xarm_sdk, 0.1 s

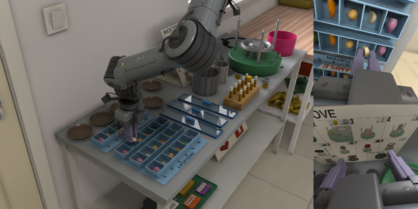R 349 -277 255, 48 -7 -87, 8 -99 12, 94. L 241 434 57, 0 0 -100, -3 100 0, 14. Base. Camera -356 1075 739, 51 -67 -53, -80 -60 0
right.set_servo_cartesian([349.3, -277.5, 255.4, 171.9, -28.0, 8.3])
right.set_gripper_position(850)
left.set_servo_cartesian([240.8, 434.0, 56.8, 180.0, -0.3, -178.2])
left.set_gripper_position(124)
base.move(0.0, 0.0, 0.0)

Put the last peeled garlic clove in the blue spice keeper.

right.set_servo_cartesian([349.5, -277.3, 255.6, 171.9, -28.0, 8.3])
left.set_servo_cartesian([242.2, 433.8, 54.8, 180.0, -0.3, -178.1])
left.set_gripper_position(108)
base.move(-0.1, -0.1, 0.0)
